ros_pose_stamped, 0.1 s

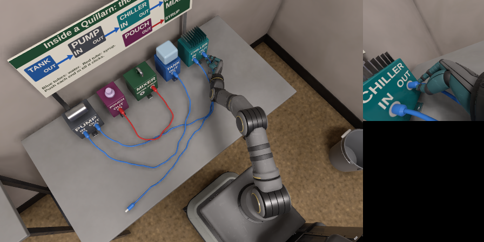R 681 -285 52, 98 0 -21, 0 -100 0, 0, tips 10 30 105, 15 46 106, 6 37 59. Base. Camera 199 285 1139, 27 -23 -94, -62 -78 2
pose: {position: {x: 0.6813, y: -0.2847, z: 0.0520}, orientation: {x: -0.779, y: -0.001, z: -0.627, w: 0.001}}
gripper: {position: 0.0000}
thumb: {thumb_x: 0.0103, thumb_y: 0.0298, thumb_z: 0.1047}
index: {index_x: 0.0146, index_y: 0.0457, index_z: 0.1063}
middle: {middle_x: 0.0055, middle_y: 0.0368, middle_z: 0.0587}
base: {forward: 0.0000, left: 0.0000, turn_left: 0.000}

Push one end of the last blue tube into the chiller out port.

pose: {position: {x: 0.6809, y: -0.2842, z: 0.0525}, orientation: {x: -0.778, y: -0.001, z: -0.628, w: 0.001}}
gripper: {position: 0.0005}
thumb: {thumb_x: 0.0133, thumb_y: 0.0298, thumb_z: 0.1037}
index: {index_x: 0.0142, index_y: 0.0477, index_z: 0.1053}
middle: {middle_x: 0.0055, middle_y: 0.0368, middle_z: 0.0612}
base: {forward: -0.0002, left: 0.0000, turn_left: 0.000}
